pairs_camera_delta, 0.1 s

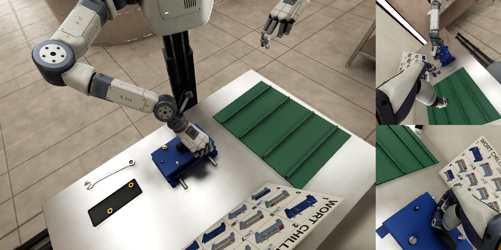R 45 89 743, 10 57 82, 83 41 -39, 6, tips 17 31 107, 18 62 109, 6 43 74, -10 40 66, -22 39 59. L 285 -288 652, 10 57 81, 77 -56 29, 70, tips 15 -5 125, 24 -89 125, 6 -89 125, -10 -40 66, -22 -40 59. Base. Camera 745, -10 -57 -82

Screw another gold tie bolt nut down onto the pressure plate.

R: position x=+0 y=-1 z=+1 rotation rx=+1.3 ry=+7.1 rz=+10.2 grip=+1 thumb thumb_x=+0 thumb_y=-2 thumb_z=-1 index index_x=+0 index_y=-1 index_z=-1 middle middle_x=+0 middle_y=+0 middle_z=+0 ring ring_x=+0 ring_y=+0 ring_z=+0 little little_x=+0 little_y=+0 little_z=+0 | L: position x=+0 y=+0 z=+0 grip=+1 thumb thumb_x=+0 thumb_y=+0 thumb_z=+0 index index_x=+0 index_y=+0 index_z=+0 middle middle_x=+0 middle_y=-1 middle_z=+0 little little_x=+0 little_y=+0 little_z=+0 | base forward=+0 left=+0 turn_left=+0.0
